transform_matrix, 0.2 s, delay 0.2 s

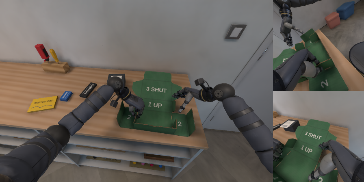R 585 -122 114, -20 55 -81, 98 17 -13, 96, tips 15 -12 123, 21 104 125, 4 106 126, -13 107 121, -28 104 102. L 501 83 49, -10 -1 -99, -5 100 0, 0, tips 15 -40 124, 17 -52 125, 7 -45 63, -10 -43 56, -22 -42 51. Base. Camera 129 15 621, 70 13 -71, 18 -98 0
right matrix: -0.063 0.978 -0.201 0.585 0.819 0.166 0.550 -0.122 0.571 -0.130 -0.811 0.114; gripper: 0.096; thumb: 0.015 -0.012 0.123; index: 0.021 0.104 0.125; middle: 0.004 0.106 0.126; ring: -0.013 0.107 0.121; little: -0.028 0.104 0.102
left matrix: -0.993 -0.054 -0.105 0.501 -0.053 0.999 -0.009 0.083 0.105 -0.003 -0.994 0.049; gripper: 0.000; thumb: 0.015 -0.040 0.124; index: 0.017 -0.052 0.125; middle: 0.007 -0.045 0.063; ring: -0.010 -0.043 0.056; little: -0.022 -0.042 0.051
base: 0.000 0.000 0.000

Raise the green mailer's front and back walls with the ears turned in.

right matrix: 0.167 0.979 -0.118 0.599 0.762 -0.052 0.646 -0.125 0.626 -0.198 -0.755 0.108; index: 0.021 0.106 0.125; middle: 0.005 0.106 0.126; little: -0.028 0.104 0.103
left matrix: -0.993 -0.053 -0.102 0.501 -0.053 0.999 -0.005 0.084 0.102 0.000 -0.995 0.046; thumb: 0.019 -0.061 0.115; index: 0.021 -0.031 0.115; ring: -0.011 -0.043 0.055
